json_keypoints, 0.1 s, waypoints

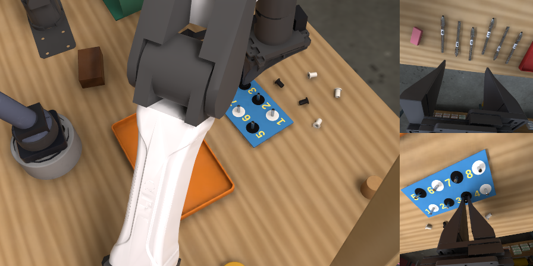R 339 -14 27, -1 0 -100, 0 100 0, 7. L 399 293 113, -5 -4 -100, -3 100 -3, 75. Camera 129 -445 659, 14 49 -86, 92 -38 -7
{"right": {"points": [339.6, -14.1, 146.6, 338.7, -27.5, 26.6, 338.7, -0.7, 26.6]}, "left": {"points": [404.9, 297.5, 232.9, 397.4, 340.7, 111.5, 400.4, 245.8, 114.7]}}

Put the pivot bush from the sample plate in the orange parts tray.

{"right": {"points": [339.4, -13.9, 161.7, 338.6, -25.5, 41.7, 338.5, -2.3, 41.7]}}
